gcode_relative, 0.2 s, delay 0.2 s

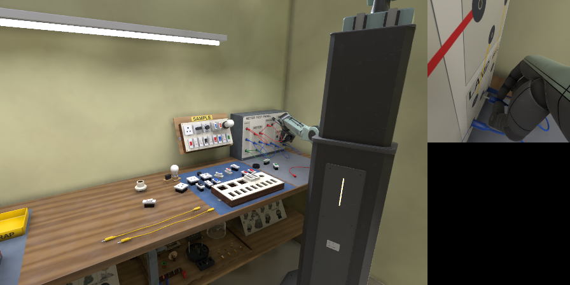R 562 546 86, 12 37 -92, 95 -32 0, 0, tips 23 44 129, 24 69 131, 8 54 77, -13 51 69. Base. Camera -1081 -137 551, 74 62 -26, 64 -77 0

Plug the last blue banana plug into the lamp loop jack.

G91 G1 X0.4 Y1.7 Z0.6
